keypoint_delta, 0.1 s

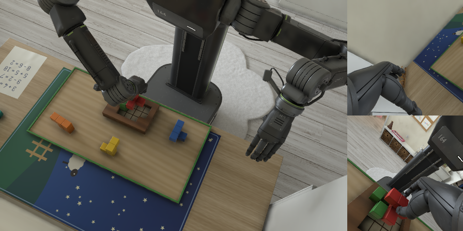R -74 898 521, 1 100 1, 42 -1 91, 11, tips 13 22 105, 13 55 105, 5 37 53, -8 35 48, -18 35 43. L 269 695 282, 0 100 0, 53 0 85, 81, tips 13 10 103, 18 -89 104, 3 -90 105, -11 -90 102, -24 -88 86. Base. Camera 1006, 6 90 44, 100 -7 0

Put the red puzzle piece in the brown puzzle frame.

R500507500505501511495501490t501511497i501491497m500500501r500500501l500500500 L500500500500500500500500500 B500500500
